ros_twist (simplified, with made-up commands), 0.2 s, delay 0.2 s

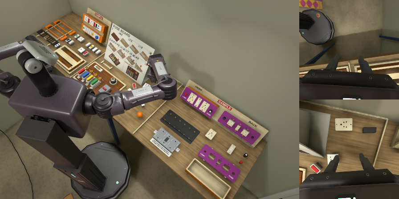R 527 -391 94, 19 -4 -98, -23 -97 -1, 63. L 420 343 132, 0 0 -100, 70 71 0, 58. Base. Camera -353 -515 1270, 52 10 -85, 20 -98 0

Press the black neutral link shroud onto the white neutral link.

right_twist: {linear: {x: 0.109, y: -0.202, z: -0.040}, angular: {x: 0.00, y: -0.06, z: -0.16}}
right_gripper: {position: 0.063}
left_twist: {linear: {x: 0.000, y: 0.000, z: 0.000}, angular: {x: 0.00, y: 0.00, z: 0.00}}
left_gripper: {position: 0.058}
cmd_vel: {linear: {x: 0.000, y: 0.000}, angular: {z: 0.00}}
